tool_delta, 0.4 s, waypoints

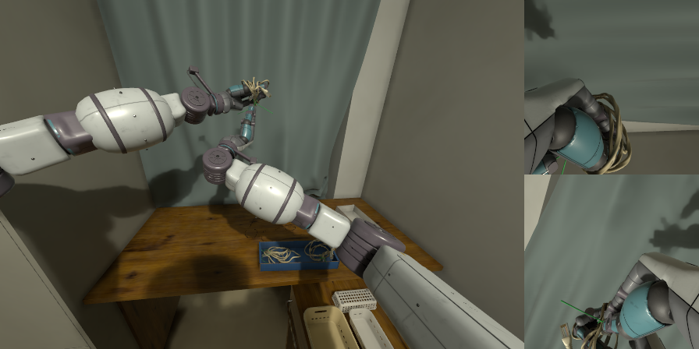R -38 33 661, 26 -88 39, 11 43 89, 0, tips 21 52 154, 25 66 155, 9 55 80. L -1 -43 699, 93 -35 9, -3 -32 -95, 0, tips 20 -54 152, 30 -65 154, 6 -63 154. Base. Head 0 23. Camera 769, 0 39 92, 100 0 0

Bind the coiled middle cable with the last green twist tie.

R515497508499513509500t502515495i502486495m500501499 L500500500t503493498i499508497m500502499 B500500500
